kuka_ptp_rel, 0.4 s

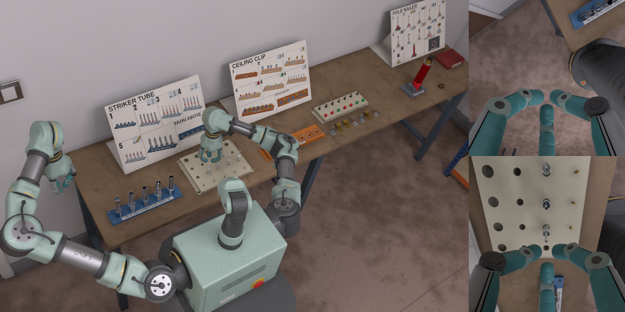R joints 70 41 -66 92 119 -124 -61, 534 -256 121, 0 1 -100, -87 49 1, 16, tips 0 -16 147, 14 8 147, -14 8 147. L joints 131 51 -111 92 -108 125 -94, 471 331 389, 0 0 -100, 0 -100 0, 9, tips 0 13 147, 11 -6 146, -11 -6 147. Torso joints 363. Base. Camera -476 455 1687, 48 -40 -78, -52 -85 11

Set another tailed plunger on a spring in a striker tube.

R: PTP_REL {A1 -4.34, A2 -0.60, A3 1.28, A4 -1.47, A5 -5.48, A6 3.37, A7 -3.73}
R: GRIP(16.2)
L: PTP_REL {A1 0.02, A2 -0.01, A3 0.03, A4 0.07, A5 0.00, A6 0.02, A7 0.07}
L: GRIP(9.9)
